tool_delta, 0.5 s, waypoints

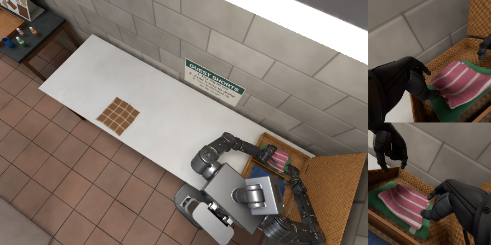R 777 1453 184, -11 92 37, 45 -29 85, 17, tips 12 18 104, 13 60 105, 5 36 62, -8 34 55, -18 33 50. L 682 1439 293, 28 95 -11, -64 10 -76, 28, tips 13 -11 104, 13 -67 105, 5 -37 63, -8 -34 56, -18 -33 50. Base. Camera 1583, 3 94 34, 100 -3 0

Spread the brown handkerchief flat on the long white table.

R503500500500500500501t500500500i500500500m500500500r500500500l500500500 L498500499500500500499t500500500i500500500m500500500r499500500l500501501 B484547505
